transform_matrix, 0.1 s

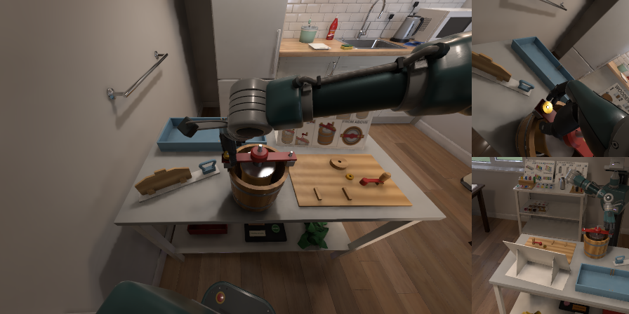R 420 149 217, -1 -1 -100, 82 57 -1, 46, tips 15 15 125, 23 77 126, 6 77 125, -10 40 66, -22 40 59. Base. Camera 129 25 542, 64 23 -73, 34 -94 0
matrix: -0.571 0.821 -0.009 0.420 0.821 0.571 -0.007 0.149 0.000 -0.011 -1.000 0.217; gripper: 0.046; thumb: 0.015 0.015 0.125; index: 0.023 0.077 0.126; middle: 0.006 0.077 0.125; ring: -0.010 0.040 0.066; little: -0.022 0.040 0.059
base: 0.000 0.000 0.000

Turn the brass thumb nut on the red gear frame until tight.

matrix: -0.570 0.821 -0.008 0.403 0.821 0.570 -0.007 0.167 -0.001 -0.011 -1.000 0.216; gripper: 0.047; index: 0.024 0.077 0.126
